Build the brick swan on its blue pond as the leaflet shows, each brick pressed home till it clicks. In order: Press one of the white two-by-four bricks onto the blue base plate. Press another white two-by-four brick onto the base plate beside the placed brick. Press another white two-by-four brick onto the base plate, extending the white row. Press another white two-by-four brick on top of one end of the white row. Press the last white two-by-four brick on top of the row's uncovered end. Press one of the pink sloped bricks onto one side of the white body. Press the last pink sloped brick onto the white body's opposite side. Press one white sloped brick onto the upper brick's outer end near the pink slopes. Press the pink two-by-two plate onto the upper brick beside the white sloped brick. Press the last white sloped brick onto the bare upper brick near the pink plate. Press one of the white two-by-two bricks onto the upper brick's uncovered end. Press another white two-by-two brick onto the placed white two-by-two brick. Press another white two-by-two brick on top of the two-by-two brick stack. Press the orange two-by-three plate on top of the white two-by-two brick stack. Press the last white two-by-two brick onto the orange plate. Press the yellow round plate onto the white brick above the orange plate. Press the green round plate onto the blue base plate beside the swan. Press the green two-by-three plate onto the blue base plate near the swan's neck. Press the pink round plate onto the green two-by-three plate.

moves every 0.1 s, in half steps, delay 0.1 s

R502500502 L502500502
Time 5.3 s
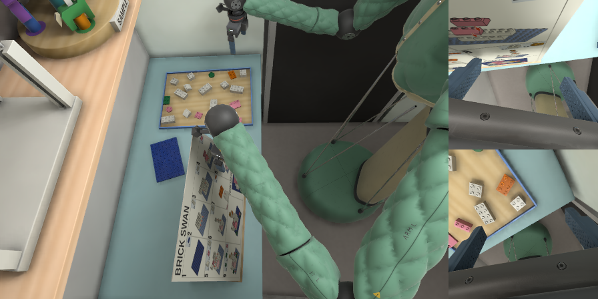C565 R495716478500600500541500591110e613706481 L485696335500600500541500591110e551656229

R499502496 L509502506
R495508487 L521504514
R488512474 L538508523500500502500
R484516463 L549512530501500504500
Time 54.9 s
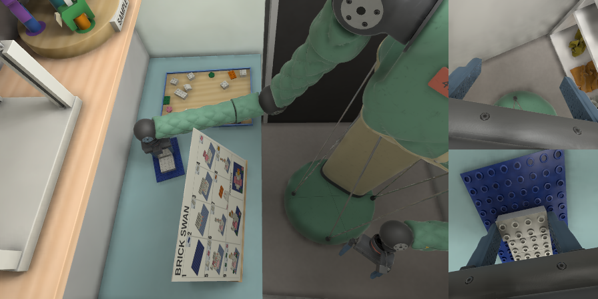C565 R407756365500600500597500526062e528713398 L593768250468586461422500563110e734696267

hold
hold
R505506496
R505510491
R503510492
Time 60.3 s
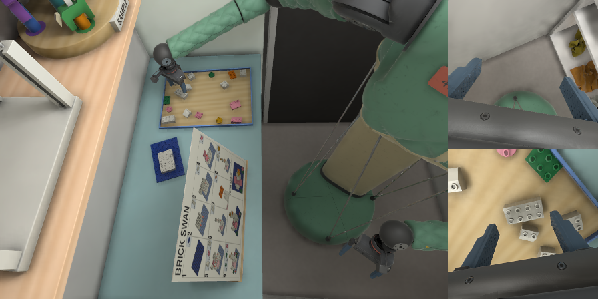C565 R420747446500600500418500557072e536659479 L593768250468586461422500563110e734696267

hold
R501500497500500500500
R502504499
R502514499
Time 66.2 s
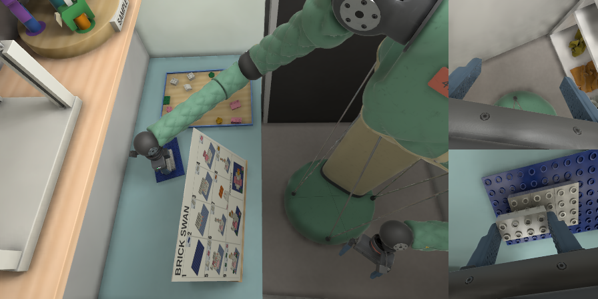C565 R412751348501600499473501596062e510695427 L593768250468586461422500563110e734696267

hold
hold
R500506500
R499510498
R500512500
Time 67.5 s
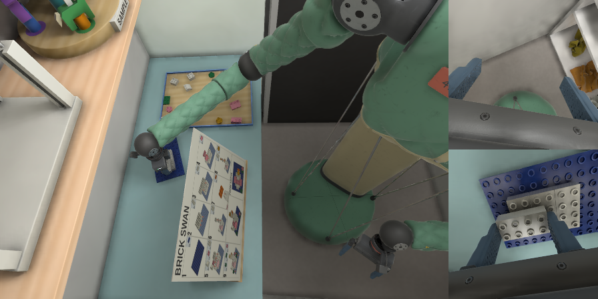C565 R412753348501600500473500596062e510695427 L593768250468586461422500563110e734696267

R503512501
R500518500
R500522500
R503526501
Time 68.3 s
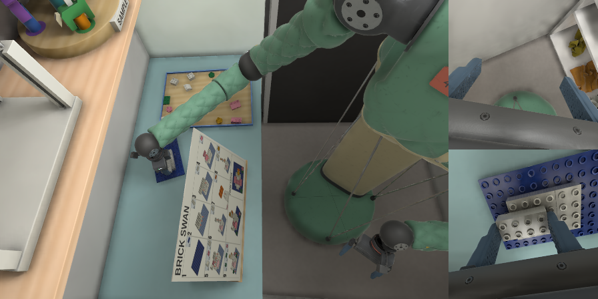C565 R412754348500600500473500596062e510695426 L594768250468586461422499563110e734696267

R503508501
R503500501
R503494501
hold
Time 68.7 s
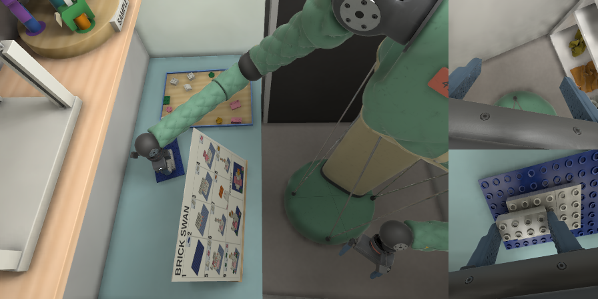C565 R412754349501600500473500596062e510695427 L593768250468586461422500563110e734696267

R502494499
hold
hold
hold
R503504501
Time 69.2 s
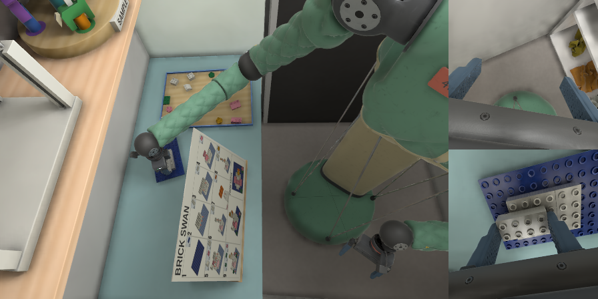C565 R412753348501600500473501596062e510695427 L593768250468586461422500563110e734696267

R503508501500500500510
hold
hold
hold
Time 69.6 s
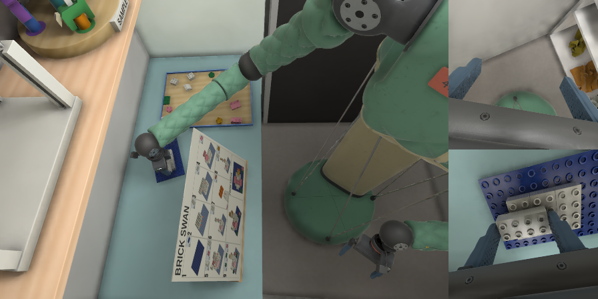C565 R412754349501600500473500596072e510695427 L593768250468586461422500563110e734696267

R502498499
R502484499
R502470506
R498464529501504502500
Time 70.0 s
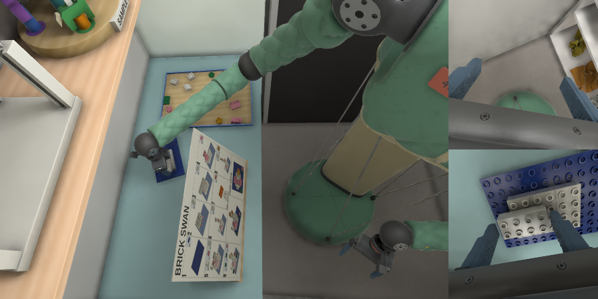C565 R412752348501600500473501596072e510695427 L593768250468586461422500563110e734696267

R497466557501506502500
R496476581500510500500
R495482601500512500469
R493490608500512500500
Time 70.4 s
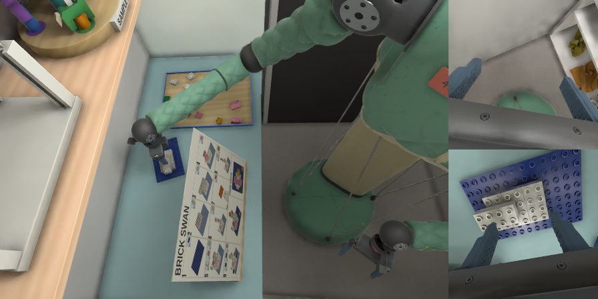C565 R411746362500600500479500598072e512692434 L593768250468586461422500563110e734696267

R491490609500512500500
R492494611502512499500
R492496611502512499500
R493498608501512502500
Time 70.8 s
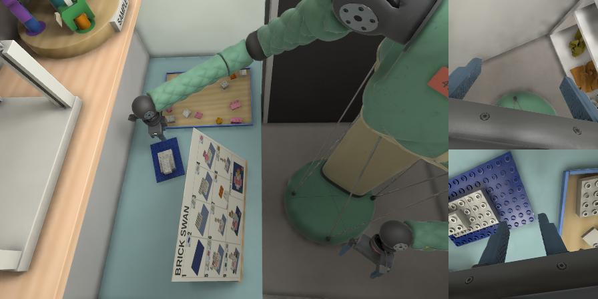C565 R409744385501600500487500599041e517688444 L593768250468586461422500563110e734696267

R492500606501512502500
R495506592500510500500
R495508575502508499500
R498514550503506501500
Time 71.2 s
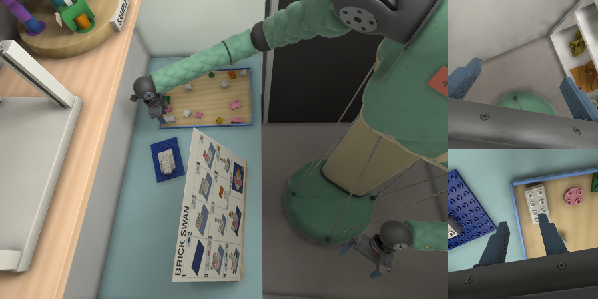C565 R407745405500600499495501600041e523684452 L593768250468586461422500563110e734696267

R498518529
R502512510
hold
hold
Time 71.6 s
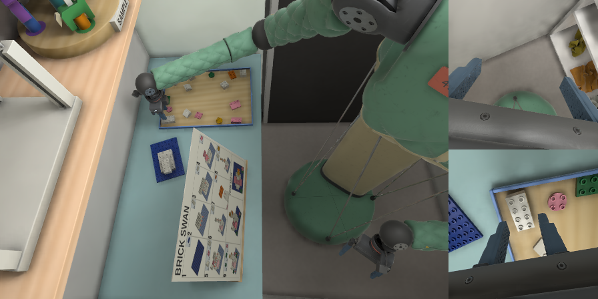C565 R407747411500600500497500600041e524684453 L593768250468586461422500563110e734696267

hold
hold
R501502497
hold
R502500499
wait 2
R504512499500496500500
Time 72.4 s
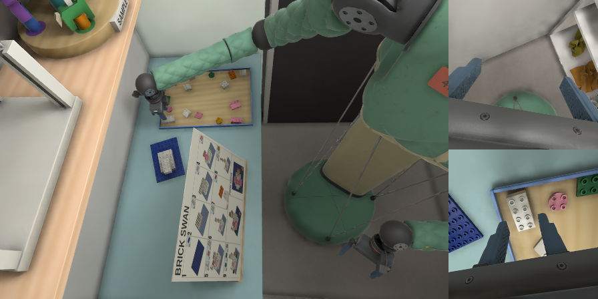C565 R407747411500600501497499600041e524684453 L593768250468586461422500563110e734696267

R503528497500492500500
R503542497498492501500
R502546495498492501500
R505540496500494500500
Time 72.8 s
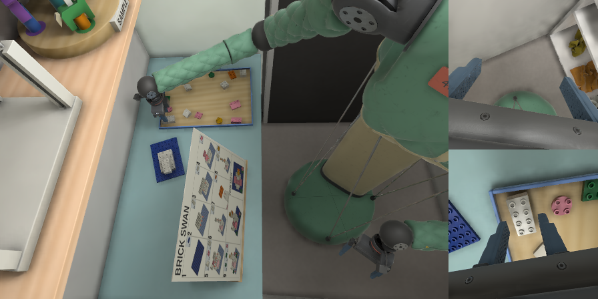C565 R407752410500600500493500600041e524685452 L593768250468586461422500563110e734696267

R504528499
R504516500
hold
hold
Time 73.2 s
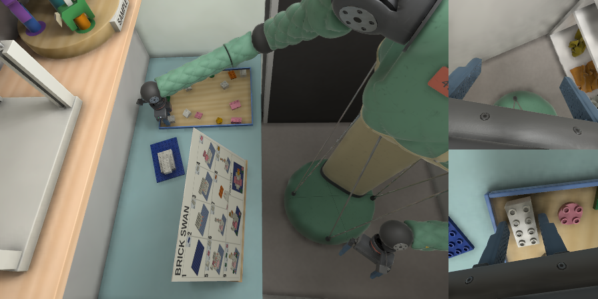C565 R407759410500600500490500600041e524686451 L593768250468586461422500563110e734696267

R500500500500500500460
hold
R502498499
hold
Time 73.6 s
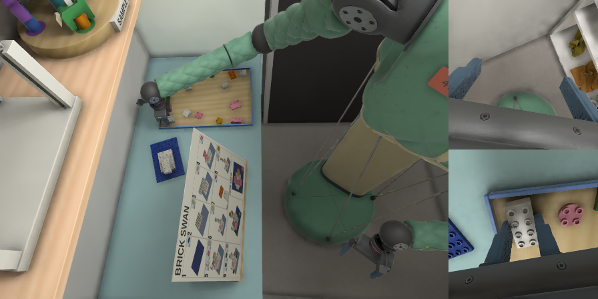C565 R407759410500600500490500600030e524686451 L593768250468586461422500563110e734696267

hold
hold
R502484499
R502470495500504500500
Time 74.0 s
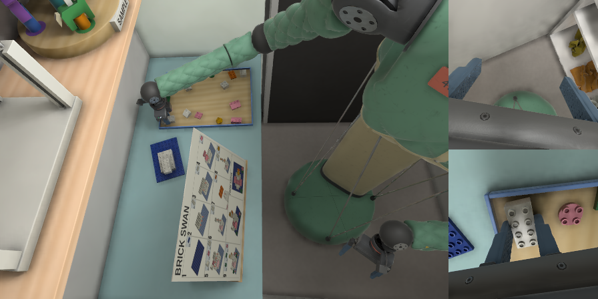C565 R407759410500600500490500600030e524686451 L593768250468586461422500563110e734696267

R502464478500522500500
R504470455500542500500
R502476435500558500500
R502480424500566500500
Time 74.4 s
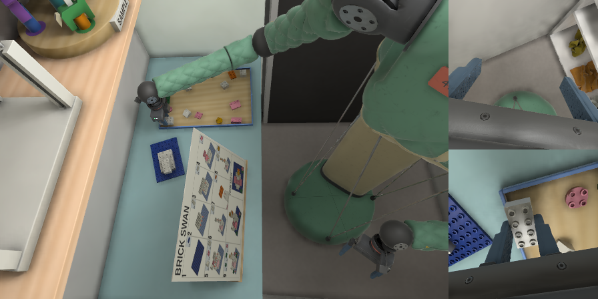C565 R407752403500600500510500599030e524688448 L593768250468586461422500563110e734696267

R503484419500570500500
R503486421500570500500
R503488419500570500500
R503490421500570500500
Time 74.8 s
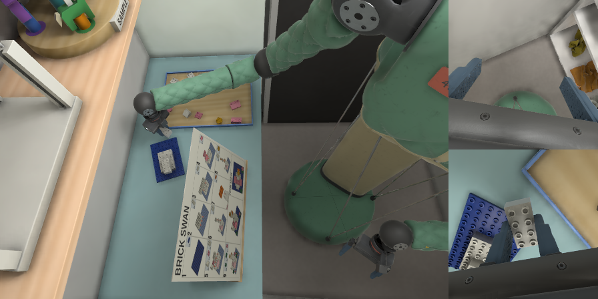C565 R407749387500600500557500582030e525699431 L593768250468586461422500563110e734696267

R503494421500570500500
R502496424500568500500
R501500433500560500500
R504506449500548500500
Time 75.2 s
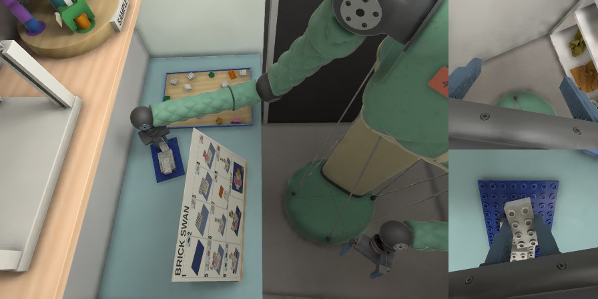C565 R407748371501600499589500545030e526709410 L593768250468586461422500563110e734696267

R505516468500530500500
R503522486501514502500
R500516496
R502506499
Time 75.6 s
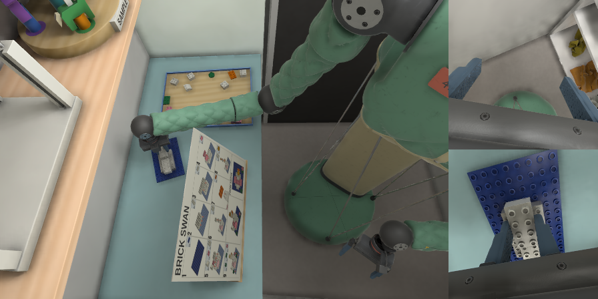C565 R408751365500600499596500526030e527713398 L593768250468586461422500563110e734696267

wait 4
R501500502
R501500504
hold
hold
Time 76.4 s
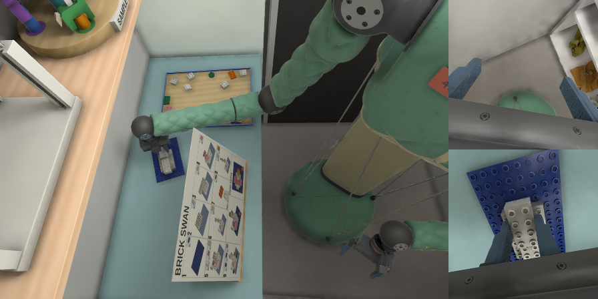C565 R407751365500600499596500526030e527713398 L593768250468586461422500563110e734696267

hold
R503506497
R503510492
R502510493
R501508497
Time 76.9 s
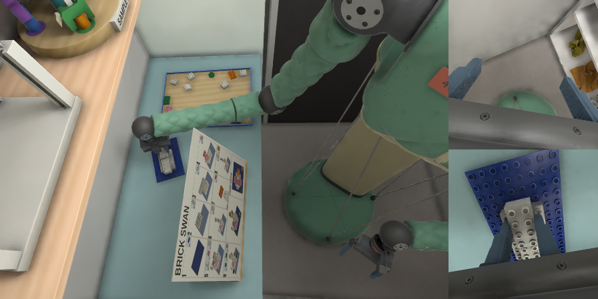C565 R408752364500600499596500527030e528713398 L593768250468586461422500563110e734696267

R503506501
R503506501
R503510501
R501514502
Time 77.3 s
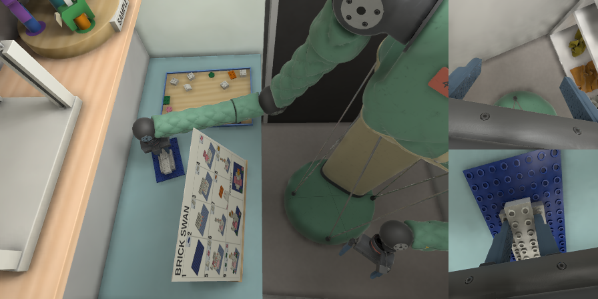C565 R408753364500600499596500527030e528713397 L593768250468586461422500563110e734696267

R501518502
R503522501
R503528501
R503528501
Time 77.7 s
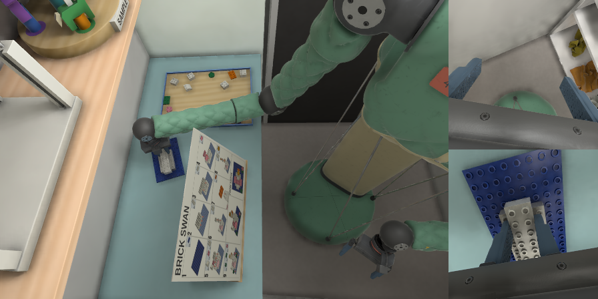C565 R408754364500600499596500527030e528713397 L593768250468586461422499563110e734696267

hold
hold
R503518501
R503508501
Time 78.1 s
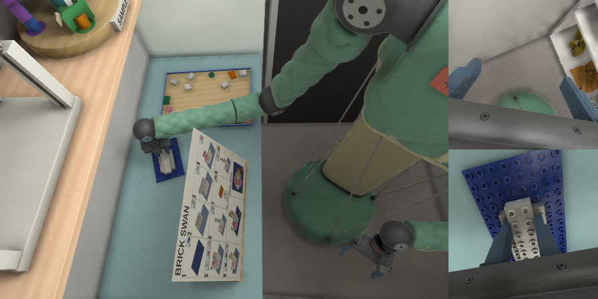C565 R408754364500600500596500527030e527713397 L594768250468586461422499563110e734696267

R503500501
R503496501
R503494501
hold
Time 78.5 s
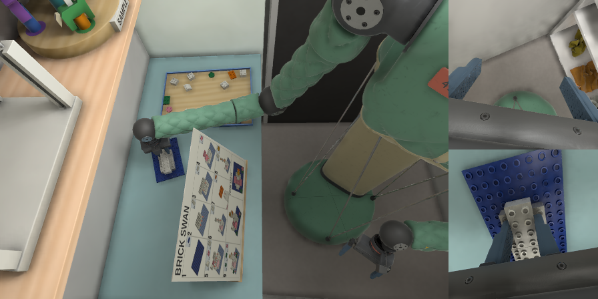C565 R408754364500600500596500527030e528713397 L593768250468586461422500563110e734696267

hold
hold
R500504500
R500508500498500501510
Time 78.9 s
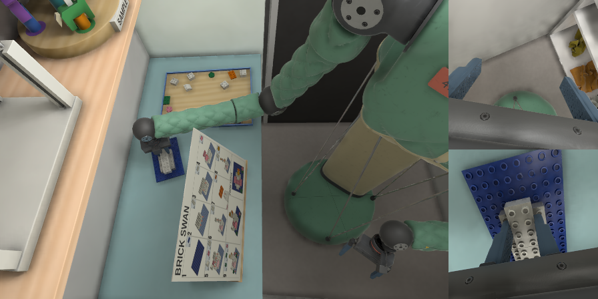C565 R408753364500600499596500526030e528713397 L593768250468586461422500563110e734696267

R503506501
hold
hold
R502498499
R502484499
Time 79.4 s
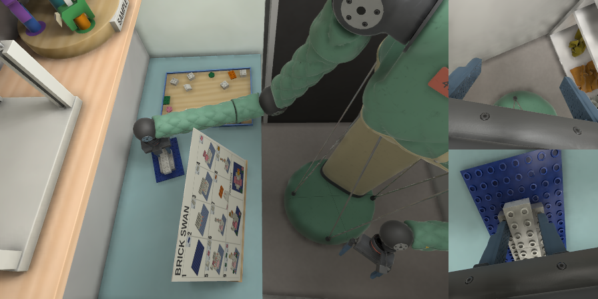C565 R408754364500600499596500526040e528713397 L593768250468586461422500563110e734696267

R505468502
R519458516
R540458531e528500532
R567468549502498499500
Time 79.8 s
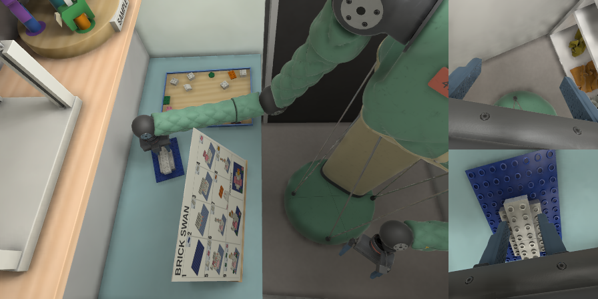C565 R409749365500600499596501526040e529713398 L593768250468586461422500563110e734696267

R583482562501496497518
R592492569499496498500
R593494573500496500500
R592496569500496500500e593492556
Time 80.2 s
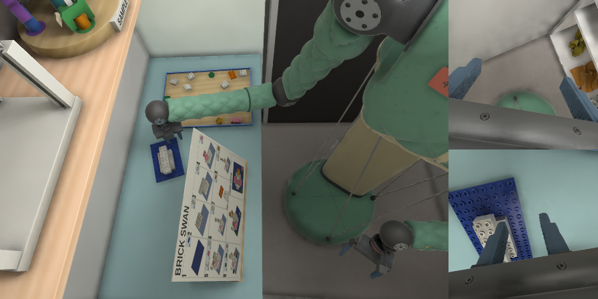C565 R425744377500600499596500528055e544714408 L593768250468586461422500563110e734696267

R594498570500494500500e596488559
R592500571e596484553
R592502569502496499500
R592500571502496499500
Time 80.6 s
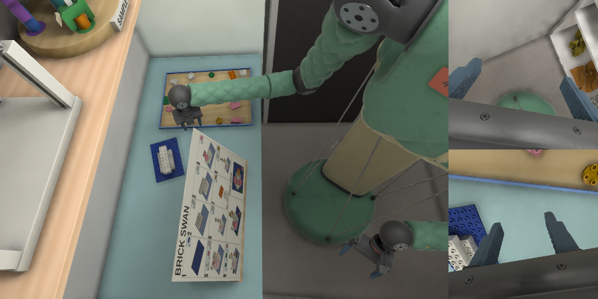C565 R444743391500600499595501532058e564712419 L593768250468586461422500563110e734696267

R594502570499496498500
R593504573499496498500
R592506569500496500500e601464538
R591506567500496500500
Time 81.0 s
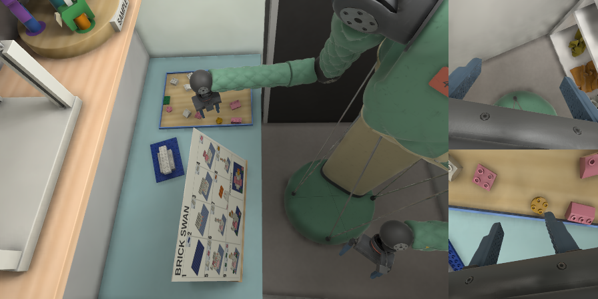C565 R463743407500600499594500534058e585706428 L593768250468586461422499563110e734696267

R588508566500496500500
R577512560502496499500
R565514550
R543516533
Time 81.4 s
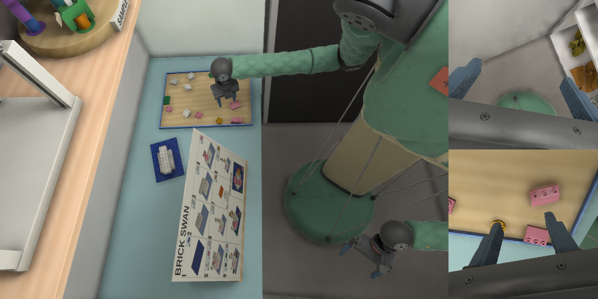C565 R481744420500600500593500537058e605698433 L593768250468586461422499563110e734696267

R527520519500498500500
R510514509
hold
hold
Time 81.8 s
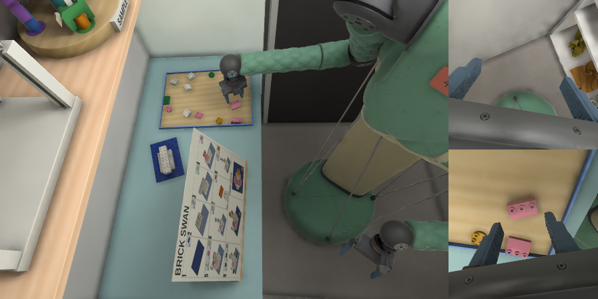C565 R488747425500600500592500538058e613695434 L593768250468586461422499563110e734696267

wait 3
R499504498
hold
R499504498
hold
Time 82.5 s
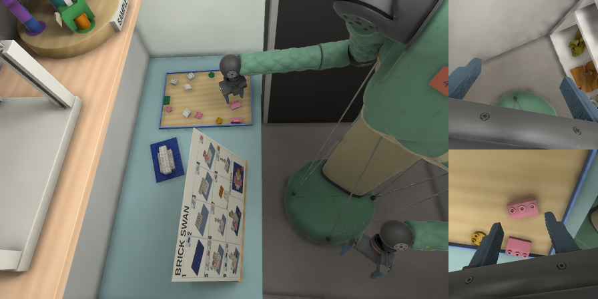C565 R488747425500600500592500538058e613695434 L593768250468586461422499563110e734696267

hold
R499514503
R498530505500502500500
R498544505
R500550504
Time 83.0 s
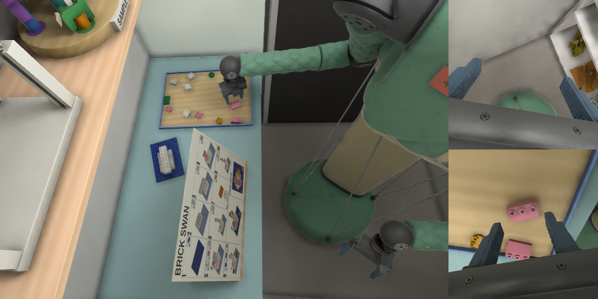C565 R488750425500600500593500538058e612696433 L593768250468586461422499563110e734696267

R501542502
R501532502
R500518500
hold
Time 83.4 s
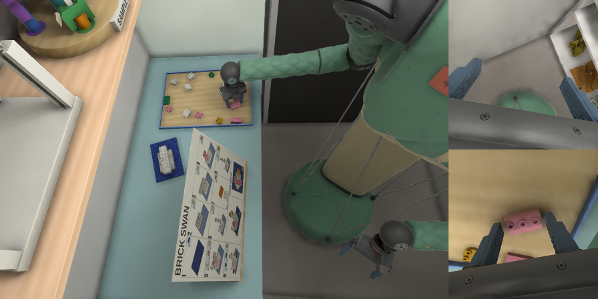C565 R487758426500600500593500538058e612697431 L593768250468586461422499563110e734696267

hold
R501502502500500500460
R501502502500500500460
R500502500500500500460
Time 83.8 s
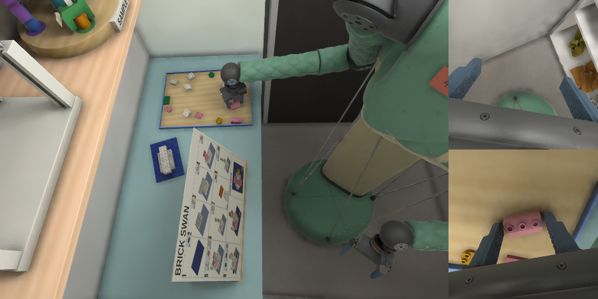C565 R487759426500600500593500538054e612697431 L593768250468586461422499563110e734696267

R500502500500500500460
R500502500500500500490
R500502500500500500490
R500502500500500500490
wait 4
R497486499e498494512
R495472498500494500500
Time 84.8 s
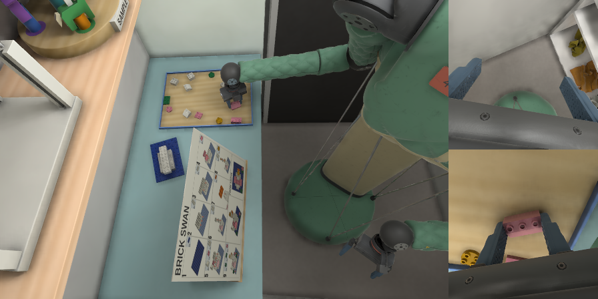C565 R487759426500600500593500537046e612697431 L593768250468586461422499563110e734696267

R484472487500476500500
R473480474500456500500
R461486466500440500500
R455488462499432498500
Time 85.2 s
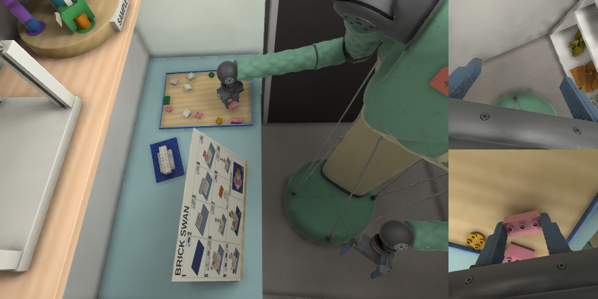C565 R483753422500600500582500557046e608694438 L594768250468586461422499563110e734696267

R454490460499428498500
R453490458498428501500
R454492460498428501500
R454492460500428500500
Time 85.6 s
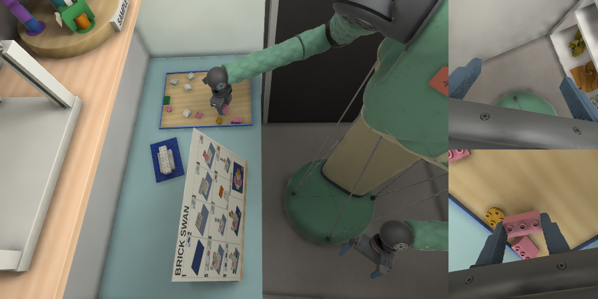C565 R474751414500600500543500590046e594688453 L593768250468586461422500563110e734696267

R454492460500430500500
R453492458498428501500
R454494460498428501500
R454494460500428500500
